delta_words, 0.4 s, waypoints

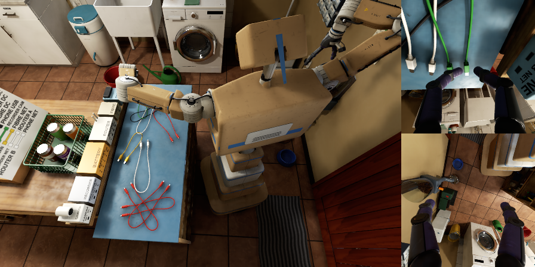R 594 784 850, 0 100 0, -97 0 -24, 126, tips 0 -74 146, 0 74 147. L -426 1033 846, -12 95 28, -99 -9 -11, 21, tips 0 19 146, 0 -18 147. Base. Camera 1077, -3 88 48, 100 3 0

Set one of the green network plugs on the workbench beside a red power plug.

R right 0 tipaway 0 L down 25 away 10 tipleft 3 close 1t500500500i500500500 B500500500
